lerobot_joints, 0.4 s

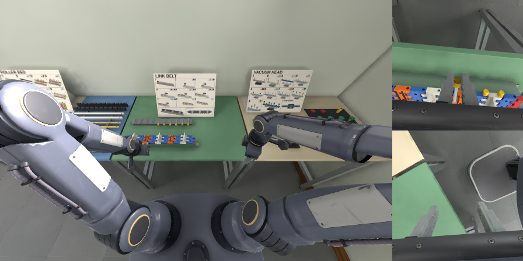R joints 25 5 30 127 -28 54 -46, 321 -233 191, -1 0 -100, -93 37 0, 67. L joints -15 22 -35 134 -13 3 -6, 378 281 94, 34 0 -94, -1 100 0, 12. Torso joints 584. Base. Head 0 53. Camera 45 0 740, 60 0 -80, 0 -100 0
{"right_j1.pos": 25.5, "right_j2.pos": 5.1, "right_j3.pos": 30.3, "right_j4.pos": 126.7, "right_j5.pos": -28.4, "right_j6.pos": 54.5, "right_j7.pos": -45.7, "right_grip.pos": 61, "left_j1.pos": -15.0, "left_j2.pos": 21.7, "left_j3.pos": -34.9, "left_j4.pos": 133.9, "left_j5.pos": -13.0, "left_j6.pos": 3.0, "left_j7.pos": -5.5, "left_grip.pos": 11, "t1.pos": 584.5, "forward.pos": 0.0, "left.pos": 0.0, "turn_left.pos": 0.0, "pan.pos": 0.0, "tilt.pos": 53.0}

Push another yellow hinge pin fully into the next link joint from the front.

{"right_j1.pos": 25.5, "right_j2.pos": 5.0, "right_j3.pos": 30.3, "right_j4.pos": 126.8, "right_j5.pos": -28.4, "right_j6.pos": 54.4, "right_j7.pos": -45.7, "right_grip.pos": 61, "left_j1.pos": -8.7, "left_j2.pos": 28.5, "left_j3.pos": -30.0, "left_j4.pos": 133.0, "left_j5.pos": -12.8, "left_j6.pos": -3.1, "left_j7.pos": -5.3, "left_grip.pos": 0, "t1.pos": 584.5, "forward.pos": 0.0, "left.pos": 0.0, "turn_left.pos": 0.0, "pan.pos": 0.2, "tilt.pos": 52.9}
